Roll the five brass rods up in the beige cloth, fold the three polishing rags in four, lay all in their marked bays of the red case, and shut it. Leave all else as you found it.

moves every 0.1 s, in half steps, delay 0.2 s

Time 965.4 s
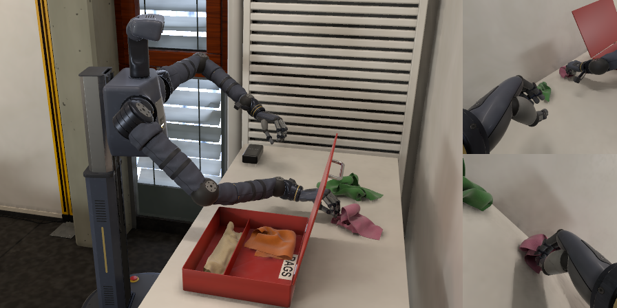C522 R591729674560573469574434486000t514546621i521556625m504553623r487552622l472554610e477695648 L544694767522585452425546547020t515471624i521436626m504436625r488435622l472433609e464634854

Rt503510496i499489496m500499500
Rt503512495i499488495m500498499
Rm500497499r500499500l500499500
hold
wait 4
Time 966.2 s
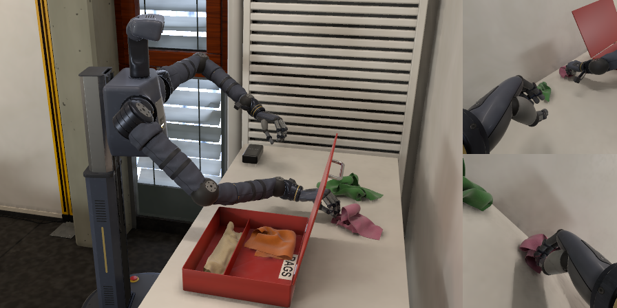C522 R591729674560573469574434486000t513547621i521556625m504554624r487551622l472552610e477695648 L544694767522585452425546547020t515471624i521436626m504436625r488435622l472433609e464634854

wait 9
R492494502503500501500
R482488505505500501500
R473480509507500505500
R467474510510500506500
R465472511510500506500
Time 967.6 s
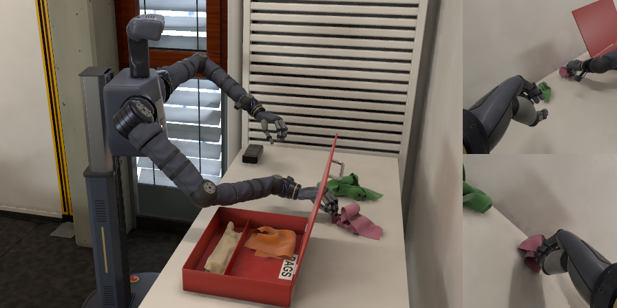C522 R588727675560575471574435484000t513547621i521556625m504554624r487551622l472552610e476695647 L544694767522585452425546547020t515471624i521436626m504436625r488435622l472433609e464634854

R468472512508500507500e492498477
R470470512508500507500
R470468512507498505500
R468468513506498506500
